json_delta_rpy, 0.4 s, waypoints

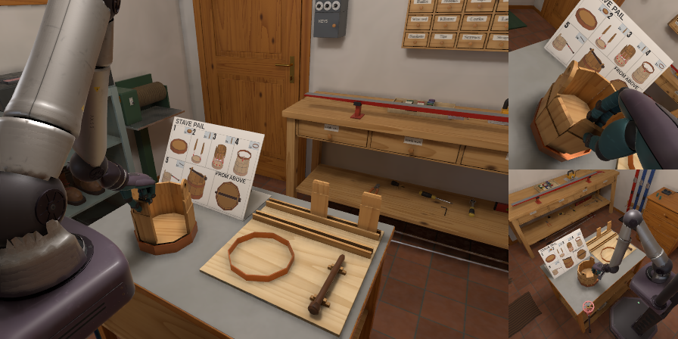R 401 234 162, 9 3 -100, 99 13 10, 4, tips 15 38 123, 24 56 125, 6 57 125, -10 43 56, -22 41 51. Base. Camera -78 -475 669, 74 49 -46, 54 -84 -3

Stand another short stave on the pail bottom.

{"arm": {"position": {"x": -7.3, "y": 3.6, "z": -1.1}, "rotation": {"roll": -0.4, "pitch": 2.7, "yaw": 0.0}, "grip": 0.00, "thumb": {"thumb_x": 1.6, "thumb_y": 17.9, "thumb_z": -6.9}, "index": {"index_x": -2.6, "index_y": -8.8, "index_z": -3.2}, "middle": {"middle_x": 0.1, "middle_y": -8.0, "middle_z": -4.3}, "ring": {"ring_x": -0.3, "ring_y": -0.5, "ring_z": -0.5}, "little": {"little_x": 0.7, "little_y": -0.9, "little_z": 0.7}}, "base": {"forward": 0.1, "left": 0.2, "turn_left": 0.0}}
